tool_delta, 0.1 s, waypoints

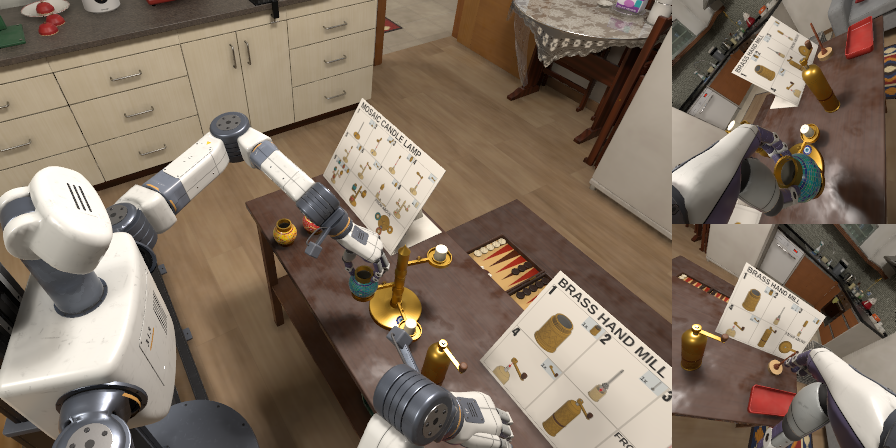R 188 733 258, 0 100 0, 98 0 21, 96, tips 15 -12 123, 21 106 124, 4 106 125, -13 107 122, -28 104 102. L 65 856 659, 4 100 4, -96 2 26, 35, tips 15 -20 124, 24 -71 125, 6 -71 125, -10 -43 56, -22 -41 51. Base. Camera 1044, 0 72 69, 100 0 0

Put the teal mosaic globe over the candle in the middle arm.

R500500500 L500500501500500500512t500508500i500491500m500492500r500500501l500500500 B500500500
